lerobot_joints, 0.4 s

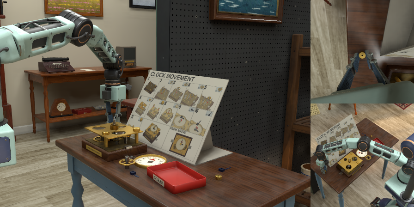R joints -25 72 25 48 -26 64 22, 584 389 24, 0 0 -100, 40 -92 0, 24. Torso joints 331. Base. Camera -32 -847 395, 55 81 -19, 83 -56 1
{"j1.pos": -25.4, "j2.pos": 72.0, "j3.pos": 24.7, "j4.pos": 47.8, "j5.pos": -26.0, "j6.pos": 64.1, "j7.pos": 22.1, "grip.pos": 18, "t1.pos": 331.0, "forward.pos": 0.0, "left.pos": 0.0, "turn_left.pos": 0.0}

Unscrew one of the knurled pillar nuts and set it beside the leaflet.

{"j1.pos": -25.3, "j2.pos": 71.8, "j3.pos": 24.5, "j4.pos": 48.3, "j5.pos": -26.0, "j6.pos": 63.7, "j7.pos": 22.7, "grip.pos": 28, "t1.pos": 330.9, "forward.pos": -0.1, "left.pos": -0.1, "turn_left.pos": 0.0}
